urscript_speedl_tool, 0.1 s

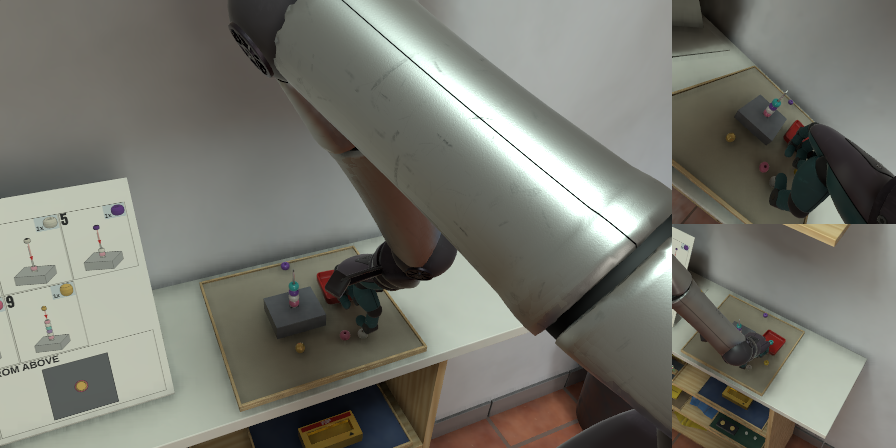R 42 589 595, 0 100 0, -51 0 86, 14, tips 17 26 106, 17 68 108, 6 43 74, -10 40 66, -21 39 60. Camera 630, 1 57 82, 100 -2 0

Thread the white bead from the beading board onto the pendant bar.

speedl(in_tool([-0.010, -0.014, 0.011, 0.00, 0.00, 0.00]), a=5)
rq_move(217)
set_thumb([0.000, 0.000, 0.000])
set_index([0.000, 0.000, 0.000])
set_middle([0.000, 0.000, 0.000])
set_ring([0.000, 0.000, 0.000])
set_little([0.000, 0.000, 0.000])
